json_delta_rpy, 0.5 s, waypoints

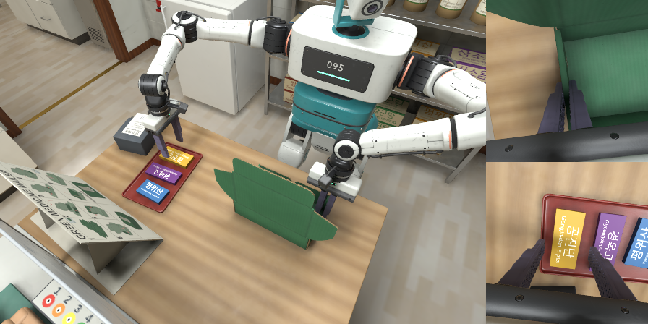R 465 -421 874, 0 0 -100, 100 8 0, 73. L 452 130 855, 26 0 -97, 0 -100 0, 9. Base. Camera 904 176 1620, -52 -36 -77, -53 85 -4

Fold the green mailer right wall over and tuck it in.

{"right": {"position": {"x": -0.9, "y": -1.0, "z": -41.2}, "rotation": {"roll": 0.0, "pitch": -0.2, "yaw": 0.0}}, "left": {"position": {"x": -0.4, "y": 0.4, "z": -1.5}, "rotation": {"roll": 0.2, "pitch": 0.1, "yaw": 0.1}, "grip": 0.34}}
